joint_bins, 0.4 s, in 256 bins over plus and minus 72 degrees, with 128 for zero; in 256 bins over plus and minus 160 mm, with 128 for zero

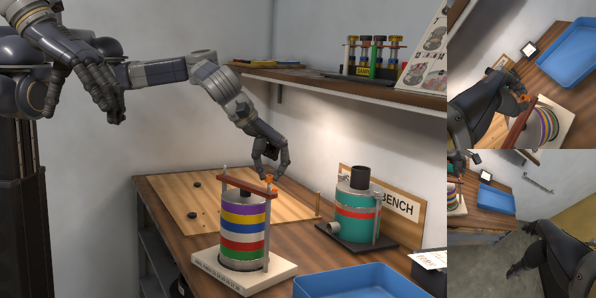R joints 103 97 -45 102 104 -94 7, 340 -431 474, 0 0 -100, 100 0 0, 96, tips 15 -12 123, 21 106 124, 4 106 125, -13 107 122, -28 104 102. L joints -6 98 -98 59 64 -85 87, 601 -53 282, -1 2 -100, -94 -34 0, 14, tips 15 -32 124, 24 -60 125, 6 -62 125, -10 -43 56, -22 -41 51. Torso joints 669. Base. Camera 683 -1071 589, -18 95 -24, 98 19 2

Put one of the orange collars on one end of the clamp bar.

128 128 128 128 128 128 128 255 128 128 128 128 128 128 128 128 128 128 128 128 128 128 128 128 127 128 128 127 128 129 1 128 128 128 128 128 128 128 128 128 128 128 128 128 128 128 128 128 128 128
